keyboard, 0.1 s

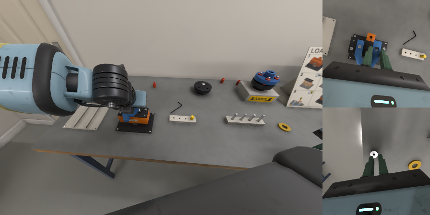R 536 392 135, -1 100 1, -22 -1 97, 13. L -101 311 304, 3 84 55, 100 1 -6, 21. Base. Head -14 47. Camera 445, 0 73 68, 100 0 0

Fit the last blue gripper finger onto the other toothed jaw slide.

L> d1 f3 x21
